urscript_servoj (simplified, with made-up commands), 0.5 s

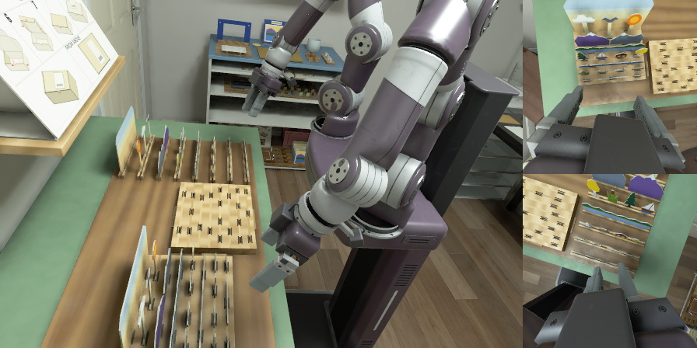R joints 41 -11 25 136 48 28 -113, 299 -292 192, 36 15 -92, 48 -88 5, 30. L joints 47 -12 24 135 54 29 -108, 301 317 205, 44 -11 -89, -24 -97 0, 94. Torso joints 708. Base. Camera 399 721 675, -13 -80 -58, -99 7 13
right: servoj([0.7149, -0.1959, 0.4376, 2.3656, 0.8385, 0.4926, -1.9673])
right: rq_move(174)
left: servoj([0.8180, -0.2089, 0.4259, 2.3601, 0.9376, 0.5119, -1.8853])
left: rq_move(0)
set_torso([0.708])
set_base([0.000, 0.000, 0.0000])

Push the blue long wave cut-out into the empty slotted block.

right: servoj([0.5858, -0.1116, 0.5155, 2.3094, 0.7342, 0.4035, -2.1056])
